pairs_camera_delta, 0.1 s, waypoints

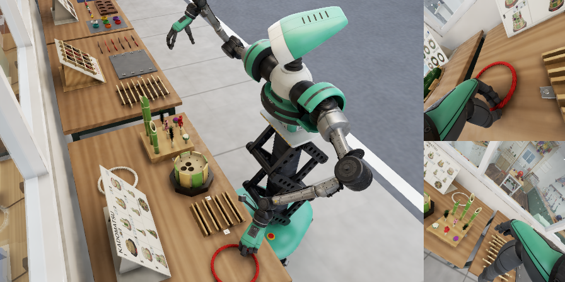R -148 -478 1669, 0 74 67, -91 29 -31, 96, tips 15 -12 123, 21 106 124, 4 106 125, -13 107 122, -28 104 102. L 137 429 1344, 0 73 68, 58 -55 60, 10, tips 15 -33 124, 24 -58 126, 7 -59 125, -9 -40 58, -21 -40 53. Base. Camera 1241, 0 -74 -67

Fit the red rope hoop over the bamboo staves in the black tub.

R: position x=+0 y=+0 z=+0 rotation rx=+0.1 ry=-0.2 rz=+0.1 | L: position x=-1 y=-29 z=-27 rotation rx=+0.0 ry=+0.0 rz=+0.2 grip=-10 thumb thumb_x=+1 thumb_y=-10 thumb_z=-3 index index_x=-2 index_y=+5 index_z=-2 middle middle_x=+0 middle_y=+4 middle_z=-2 ring ring_x=+0 ring_y=-1 ring_z=-2 little little_x=+0 little_y=-1 little_z=-3 | base forward=+0 left=-1 turn_left=-0.1
